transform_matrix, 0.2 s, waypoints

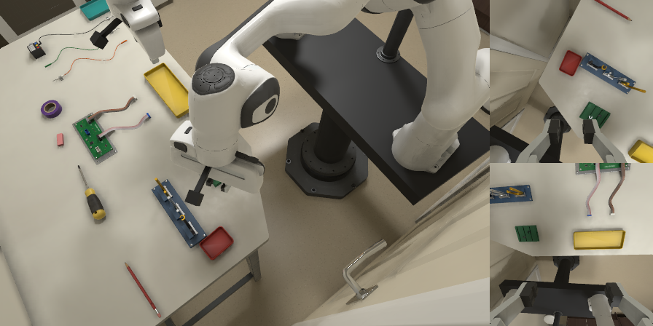R 665 -144 317, 6 6 -100, 1 -100 -6, 80. L 698 233 236, 22 15 -96, 55 -83 -1, 27. Camera 770 534 935, -19 -40 -90, -84 55 -6
right matrix: 0.998 0.011 0.058 0.665 0.008 -0.998 0.056 -0.144 0.058 -0.056 -0.997 0.317; gripper: 0.080
left matrix: 0.804 0.553 0.219 0.698 0.531 -0.833 0.154 0.233 0.268 -0.008 -0.963 0.236; gripper: 0.027

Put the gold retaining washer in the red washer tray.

right matrix: 0.998 0.011 0.056 0.665 0.008 -0.998 0.056 -0.144 0.056 -0.055 -0.997 0.317
left matrix: 0.899 0.318 0.301 0.742 0.302 -0.948 0.100 0.218 0.317 0.001 -0.949 0.207
